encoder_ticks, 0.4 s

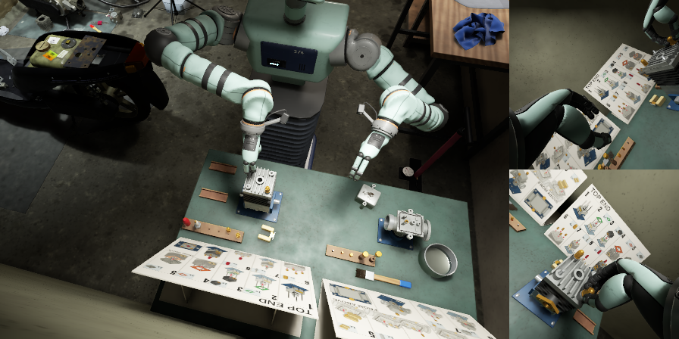R joints 120 46 -88 103 103 -92 116, 540 -18 206, -1 1 -100, 100 -3 -1, 5, tips 12 30 104, 21 48 106, 5 47 105. L joints 39 64 6 132 84 -92 60, 508 260 242, 41 -13 -90, -86 26 -43, 37, tips 12 -14 105, 17 -64 105, 4 -64 106. Torso joints 185. Base. Camera 933 93 969, -45 -12 -89, -24 97 -1
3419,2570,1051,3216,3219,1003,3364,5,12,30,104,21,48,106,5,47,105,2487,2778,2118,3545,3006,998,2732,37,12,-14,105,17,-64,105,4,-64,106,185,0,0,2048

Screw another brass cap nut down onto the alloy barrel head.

3587,2371,831,2995,3588,792,3884,0,12,32,103,20,47,105,5,47,104,2489,2778,2115,3545,3005,998,2733,37,12,-14,105,17,-64,105,4,-64,105,185,0,0,2048
